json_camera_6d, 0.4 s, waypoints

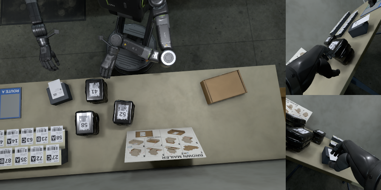R -528 -178 1245, 27 62 74, 2 76 -64, 26, tips 15 26 124, 21 67 126, 4 67 126, -13 68 122, -27 70 109. L -226 -146 1258, -10 50 86, 46 -74 48, 50, tips 15 -14 125, 21 -79 126, 4 -79 125, -12 -79 122, -28 -81 110. Base. Camera 1339, 0 -15 -99
{"right": {"position": [-0.528, -0.178, 1.245], "rotation": [0.963, -0.187, -0.195, 0.018, 0.765, -0.644], "gripper": 0.026, "thumb": [0.015, 0.026, 0.124], "index": [0.021, 0.067, 0.126], "middle": [0.004, 0.067, 0.126], "ring": [-0.013, 0.068, 0.122], "little": [-0.027, 0.070, 0.109]}, "left": {"position": [-0.226, -0.146, 1.258], "rotation": [-0.879, -0.450, 0.155, 0.465, -0.742, 0.484], "gripper": 0.050, "thumb": [0.015, -0.014, 0.125], "index": [0.021, -0.079, 0.126], "middle": [0.004, -0.079, 0.125], "ring": [-0.012, -0.079, 0.122], "little": [-0.028, -0.081, 0.110]}, "base": [0.000, 0.000, 0.000]}

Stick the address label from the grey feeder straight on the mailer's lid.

{"right": {"position": [-0.569, -0.147, 1.265], "rotation": [0.915, -0.381, 0.131, 0.309, 0.455, -0.836], "gripper": 0.027, "thumb": [0.015, 0.026, 0.124], "index": [0.021, 0.068, 0.125], "middle": [0.004, 0.067, 0.126], "ring": [-0.013, 0.067, 0.122], "little": [-0.027, 0.070, 0.109]}, "left": {"position": [-0.226, -0.145, 1.258], "rotation": [-0.880, -0.451, 0.153, 0.464, -0.742, 0.484], "gripper": 0.050, "thumb": [0.015, -0.015, 0.125], "index": [0.021, -0.080, 0.125], "middle": [0.004, -0.080, 0.125], "ring": [-0.012, -0.080, 0.122], "little": [-0.028, -0.082, 0.110]}, "base": [0.000, 0.000, 0.000]}
